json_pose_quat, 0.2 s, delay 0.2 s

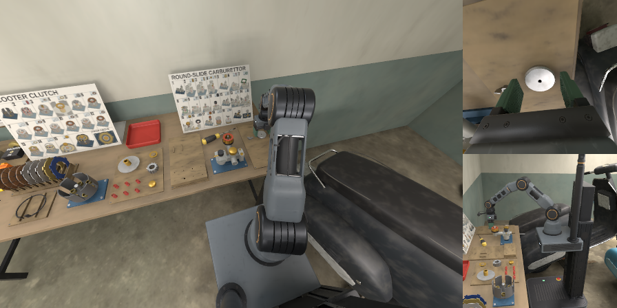R 547 -192 27, 0 1 -100, -2 -100 -1, 67. Base. Head -17 54. Camera 11 145 650, 57 -17 -80, -29 -96 0
{"arm": {"position": [0.547, -0.192, 0.027], "rotation": [0.004, -1.000, 0.011, -0.001], "gripper": 0.067}, "base": [0.000, 0.000, 0.000], "head": [-0.295, 0.935]}

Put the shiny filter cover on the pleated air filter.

{"arm": {"position": [0.547, -0.192, 0.015], "rotation": [0.003, -1.000, 0.011, -0.001], "gripper": 0.041}}
